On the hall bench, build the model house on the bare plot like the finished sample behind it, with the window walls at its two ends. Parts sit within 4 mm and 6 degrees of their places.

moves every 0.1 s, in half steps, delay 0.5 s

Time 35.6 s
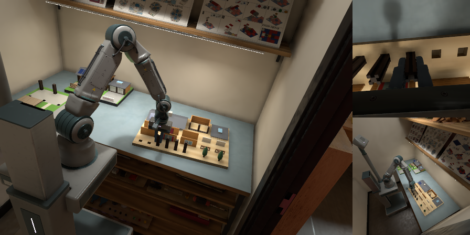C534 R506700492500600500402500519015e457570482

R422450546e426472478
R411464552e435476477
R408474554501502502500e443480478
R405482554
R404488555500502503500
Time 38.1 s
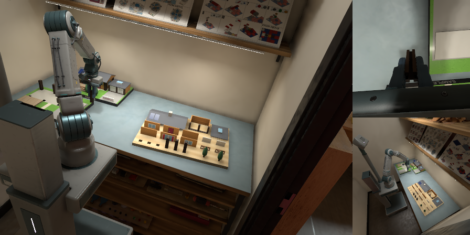C534 R400681554496600498403497525015e397570488

R418518547
R435520537
R452520526
R474520515
R490522507500502500500
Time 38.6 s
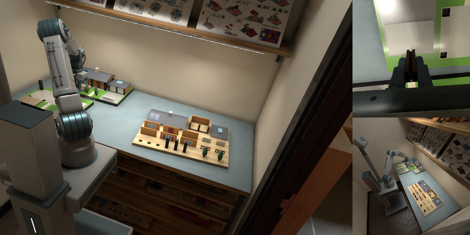C534 R374684569495600497404496527015e384583497

R500514503
R500508500
hold
hold
hold
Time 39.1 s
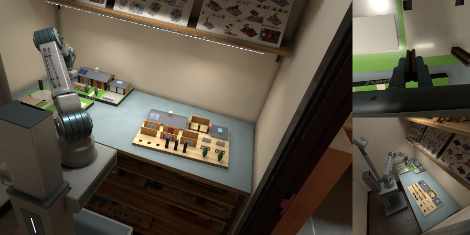C534 R361689576495600497404496527015e379592502

hold
hold
R503500500
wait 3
R501500502
R502502506498500501500
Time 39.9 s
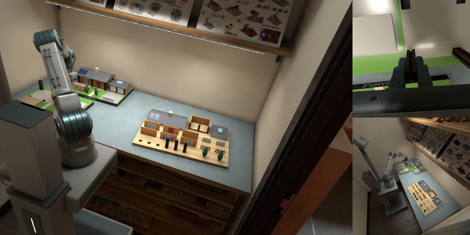C534 R361691577495600497404496528015e379592502

R502502509
R503504510500500503500
R503504508500500503500
R504508505
R501510504
R498510501
R500508500
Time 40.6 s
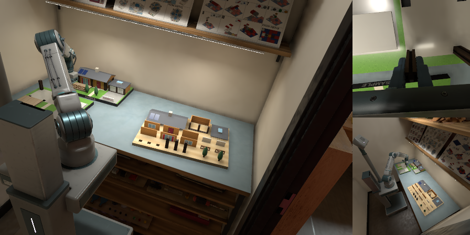C534 R361692578495600496404496528015e380594504

R502508499
hold
R502502499
R503500500
hold
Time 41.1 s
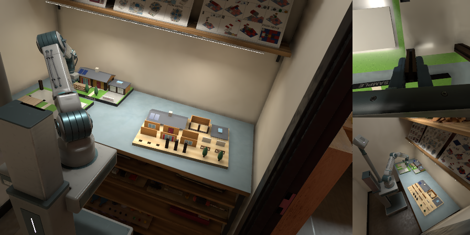C534 R362694579494600496404495528015e380595505

R501502502
R499502498502498496500
R498504497504500492500
R496506498506500491500
R496508498504500492500
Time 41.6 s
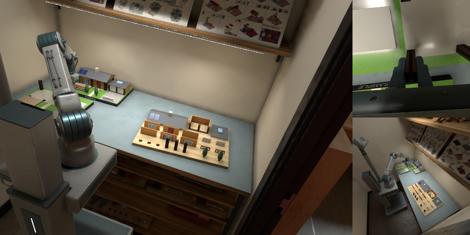C534 R362695579494600496404495528015e380596506

R499506498
R500508500
R502508499
R500508500
R500506500
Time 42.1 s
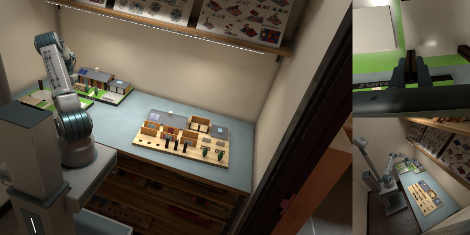C534 R361696579499600499404499527015e377596504

hold
hold
hold
R500500500500500500517
hold
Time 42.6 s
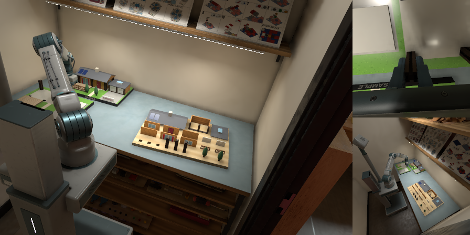C534 R361698579500600500404500527015e376597504

hold
hold
hold
hold
R502486499
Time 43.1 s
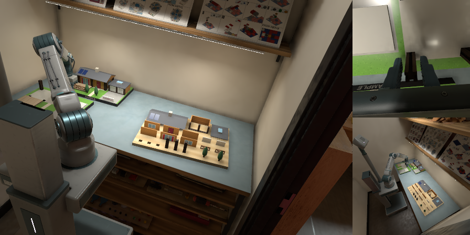C534 R361698579500600499404500527032e376598505

R502470499
R500450500
R503436498
R519436488
R542446476
R568458464
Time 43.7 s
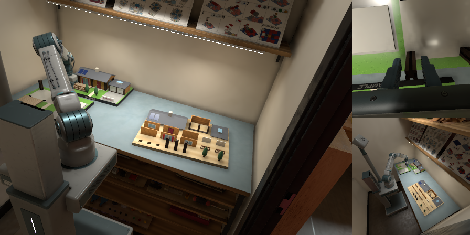C534 R362695579500600500404500527032e377596504

R587468452500498500500e535440461
R596478448
R595484446
R596490448
R596494445499498498500
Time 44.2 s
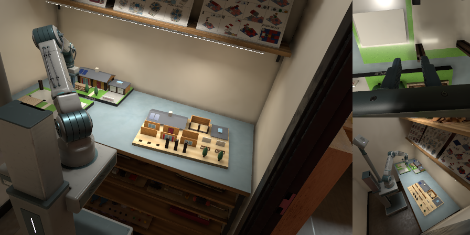C534 R370681574500600500404500527032e382584497

R596496445
R597498446500498500500
R597500446
R597502446
R596502445499498498500e538480477
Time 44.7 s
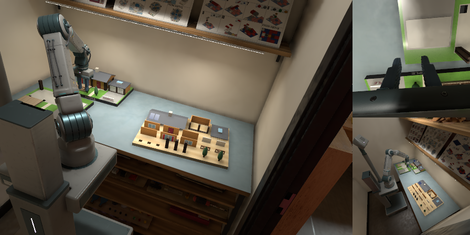C534 R395677560500600500403500526032e394570487

R596504445e536484478
R597504446e538486481
R597504446e540488483
R597506446500498500500e539488485
R596508445
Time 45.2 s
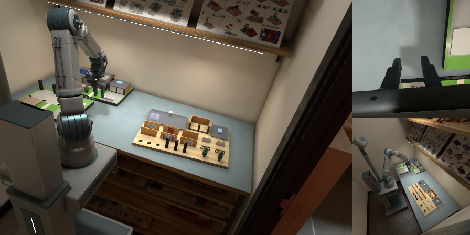C534 R421678545499600500403499524032e407563480

R596506445
R596506445
R595506446499498498500
R596508448
R597508446
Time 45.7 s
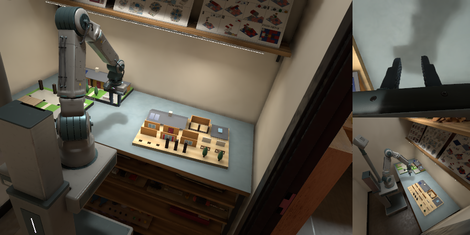C534 R447679530499600500403499523032e418559475

R596508445500498500500
R596508445e541510511
R596508445e544512515
R596510445e551514514
R596510445500498500500e555516513
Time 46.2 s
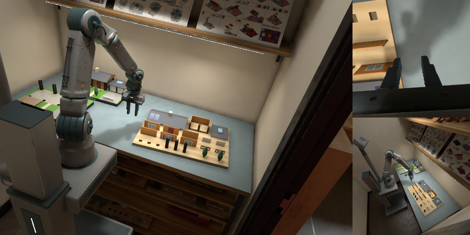C534 R473681516499600500402499522032e429559475

R593510447
R587510452
R573510457
R559510465
R540510477499498498500
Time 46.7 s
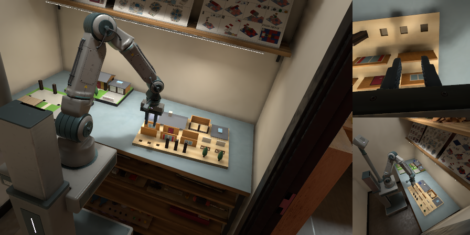C534 R499684501499600501402499520032e443563478

R525510486
R511508494
R503506498
hold
hold
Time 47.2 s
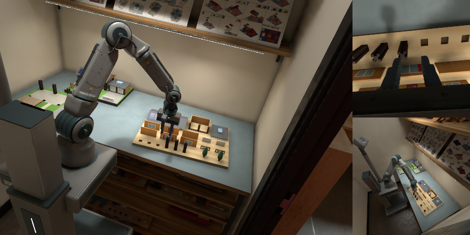C534 R517686490499600500402499520032e455567479

hold
hold
hold
R498500501
hold
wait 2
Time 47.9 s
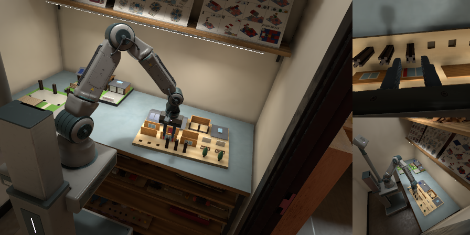C534 R518688490499600500402499519032e457568479

R500512497
R500526497
R500542497
R500548500
R499540498
R500528500
R500516500
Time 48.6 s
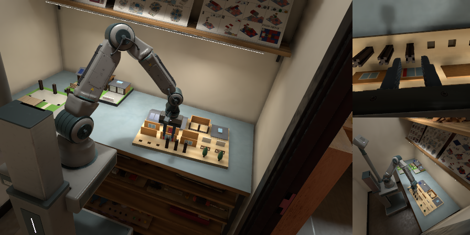C534 R518689489499600500402499519032e458569480

R500508500
hold
hold
R500500500500500500467
hold
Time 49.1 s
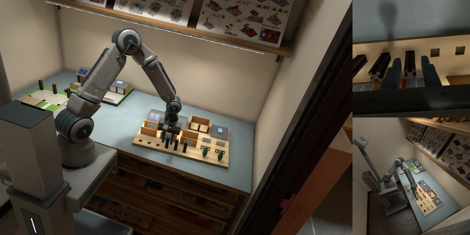C534 R518699489499600500402499519032e464574483

hold
hold
hold
hold
R500490500
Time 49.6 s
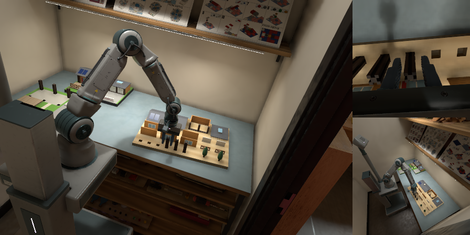C534 R518700489499600500402499519015e464574483

R498478501
R494470502
R485466506
R461464515e454476495
R434466525500502500500
R413474534
R404480535498502501500
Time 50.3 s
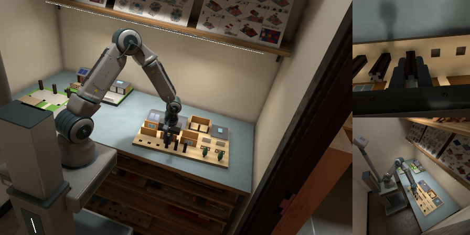C534 R518697489500600500402500519015e461572482

R401484538
R399488539
R398490537501502502500
R398490537
R398492537500502503500
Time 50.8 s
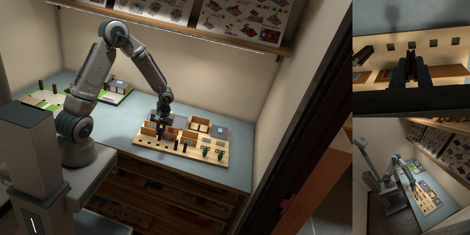C534 R502689495500600500402500520015e445564479

R398494537
R399494539
R398494537
R399496539501502502500
R399498539500502503500
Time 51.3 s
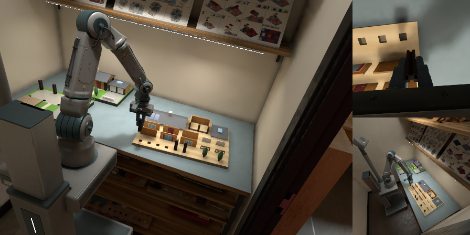C534 R475686505499600500402499522015e430559473

R397498540e458502501
R396496538e457504503
R397498536e460506503
R399498536500502503500e460508507
R399498539
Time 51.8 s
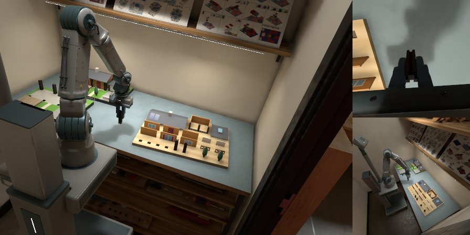C534 R448685515498600499403498523015e420557470

R396500538
R398500537501502502500
R398500537
R398500537
R398500537500500503500
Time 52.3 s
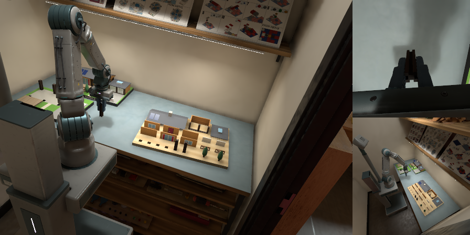C534 R420684526497600498403497524015e408559472

R398500537
R401502538500502503500
R398502537
R398502537e443534518
R398502537
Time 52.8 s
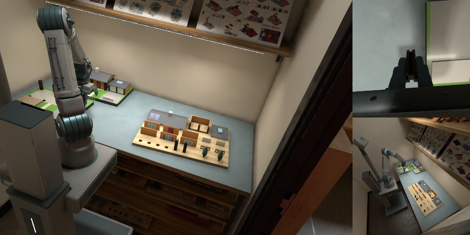C534 R392684536497600499403497525015e396564476

R398504537501502502500
R401506538
R402508536500502503500
R407510533
R417512530
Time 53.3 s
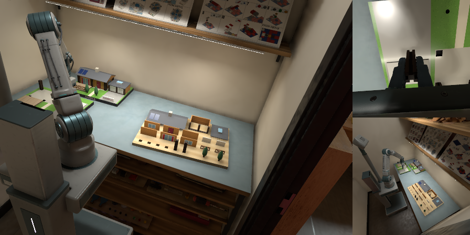C534 R365684546495600498403496526015e382573481

R435514524
R452516516
R474518509
R491518504
R500514503
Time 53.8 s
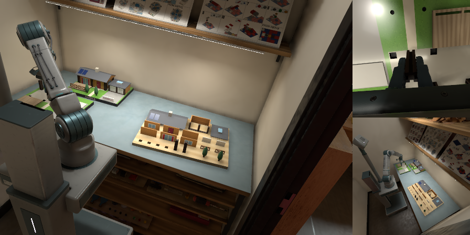C534 R339686556495600498404496527015e370585488

R502506499
R502502499
hold
hold
hold
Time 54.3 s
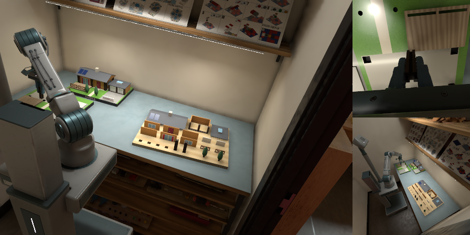C534 R330690559494600498404495527015e366591491

hold
hold
R503500500
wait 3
R500500503498500501500
R501502504
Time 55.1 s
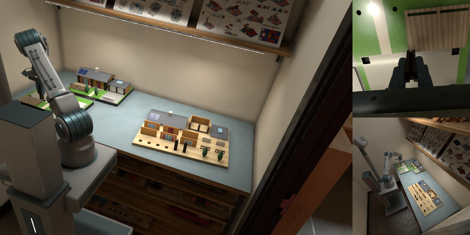C534 R330691559494600498404495527015e366591491

R503504508
R502502509497500500500
R502502509
R503504508498500501500
R502504506e496506501
R501506502
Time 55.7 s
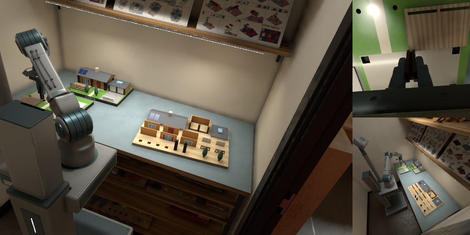C534 R330692560494600497404495527015e367592492

R500508500
R500510500
R501508502
R500506500
R502504499
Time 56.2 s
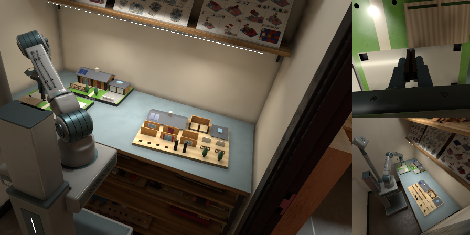C534 R331693562493600496404495527015e366594494

R503502500
hold
R501500502
R501500502502500499500
R500502500502500496500
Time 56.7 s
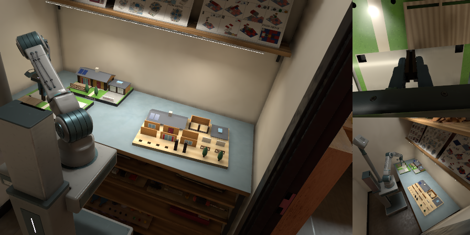C534 R331695562494600496404495527015e366595494

R498504497504500492500
R496506498506500491500
R496506498504500492500
R499508498
R502510499
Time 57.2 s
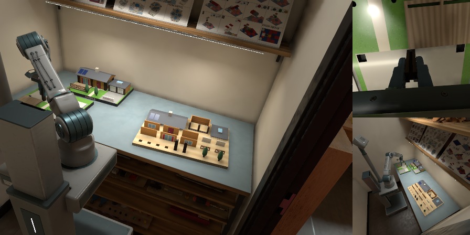C534 R331695562495600496404496527015e365596494

R502508499
R500506500
R499506498
hold
hold
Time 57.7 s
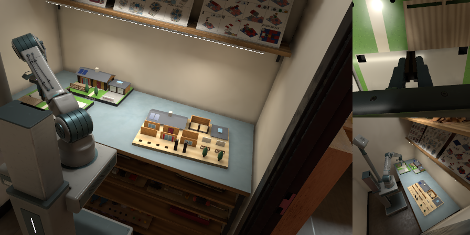C534 R330697562500600499404500527015e362597492

hold
hold
hold
hold
hold
R500500497500500500517
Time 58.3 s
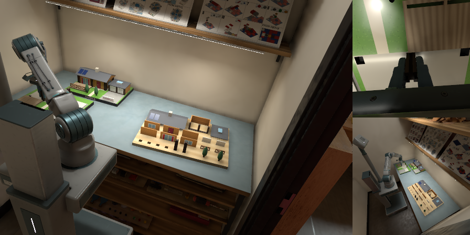C534 R330698562500600499404500527015e362598493

hold
hold
hold
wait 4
R501500502
hold
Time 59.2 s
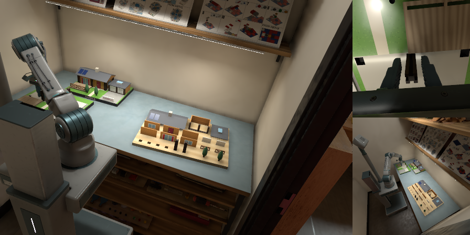C534 R330698561500600499404500527032e362598492

hold
hold
hold
R500486500
R500470500
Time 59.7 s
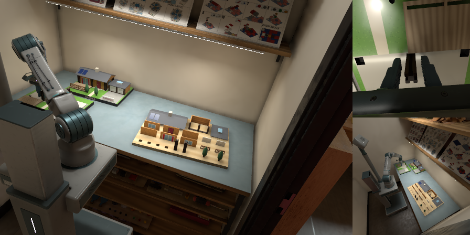C534 R330698562500600499404500527032e362598492

R500450500
R504440499
R520440493
R541448484
R569458475
R589468468
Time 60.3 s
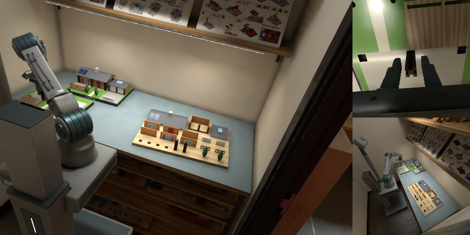C534 R330693562500600499404500527032e363595491

R601478464
R602484463500498500500
R602488463e548452471
R602492463e545458471
R602494463
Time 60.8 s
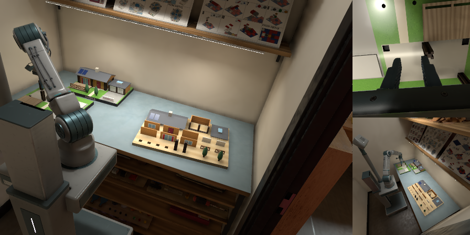C534 R344680557500600499404500527032e372581485

R604496462499498498500
R605498463
R602500463
R602500463
R604500462
